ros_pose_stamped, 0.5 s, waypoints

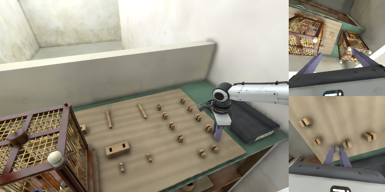R 378 -540 31, -12 -17 -98, 82 -57 0, 23. L 340 382 430, 47 18 -87, -35 94 0, 128. Base. Head -25 37. Camera 149 -37 588, 72 -34 -60, -42 -91 0
right_pose: {position: {x: 0.3781, y: -0.5397, z: 0.0305}, orientation: {x: 0.881, y: 0.461, z: -0.092, w: 0.048}}
right_gripper: {position: 0.0225}
left_pose: {position: {x: 0.3402, y: 0.3824, z: 0.4298}, orientation: {x: -0.170, y: 0.951, z: 0.046, w: 0.255}}
left_gripper: {position: 0.1280}
base: {forward: 0.0000, left: 0.0000, turn_left: 0.000}
head: {pan: -0.434, tilt: 0.647}

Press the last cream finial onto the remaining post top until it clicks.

right_pose: {position: {x: 0.3865, y: -0.5166, z: 0.0776}, orientation: {x: 0.848, y: 0.520, z: -0.089, w: 0.056}}
right_gripper: {position: 0.0000}
